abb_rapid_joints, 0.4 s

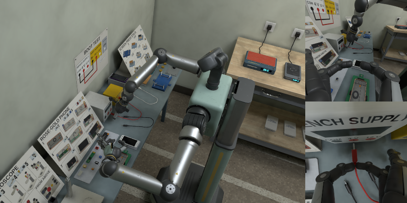R joints 100 -1 -115 81 -65 -6 -99, 603 45 37, 34 -2 -94, 2 -100 3, 0, tips 0 -12 129, 23 82 143, 0 6 131, -23 83 142. L joints -11 69 19 98 -69 54 118, 451 344 190, 23 -95 -21, -97 -23 -2, 16, tips 0 18 129, 23 -102 129, 0 -16 131, -23 -102 129. Torso joints 635. Base. Camera -1 1288 1473, 21 -70 -68, -93 -36 9
T_ROB_R: MoveAbsJ [99.7,-1.2,-114.9,80.7,-65.2,-6.3,-98.5], vmax, fine, tool0;
T_ROB_R: g_MoveTo 0.1;
T_ROB_R: Set_thumb [0.0,-11.5,128.7];
T_ROB_R: Set_index [23.0,81.9,143.2];
T_ROB_R: Set_middle [0.0,6.2,130.7];
T_ROB_R: Set_ring [-23.0,83.5,142.0];
T_ROB_L: MoveAbsJ [-10.9,69.0,18.5,98.0,-69.1,53.7,118.2], vmax, fine, tool0;
T_ROB_L: g_MoveTo 15.8;
T_ROB_L: Set_thumb [0.0,18.0,129.0];
T_ROB_L: Set_index [23.0,-102.4,129.2];
T_ROB_L: Set_middle [0.0,-15.5,130.6];
T_ROB_L: Set_ring [-23.0,-102.4,129.2];
Set_torso [634.5];
Set_base [0.0,0.0,0.0];

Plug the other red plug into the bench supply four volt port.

T_ROB_R: MoveAbsJ [99.2,-1.2,-115.2,80.7,-64.6,-7.1,-98.6], vmax, fine, tool0;
T_ROB_R: g_MoveTo 0.0;
T_ROB_R: Set_thumb [0.0,-8.4,127.2];
T_ROB_R: Set_index [23.0,83.6,141.8];
T_ROB_R: Set_middle [0.0,1.0,127.3];
T_ROB_R: Set_ring [-23.0,83.9,142.4];
T_ROB_L: MoveAbsJ [-10.9,69.0,18.4,97.9,-69.1,53.8,118.2], vmax, fine, tool0;
T_ROB_L: g_MoveTo 15.7;
T_ROB_L: Set_thumb [0.0,18.0,128.8];
T_ROB_L: Set_index [23.0,-102.9,129.6];
T_ROB_L: Set_middle [0.0,-15.8,130.7];
T_ROB_L: Set_ring [-23.0,-102.9,129.6];
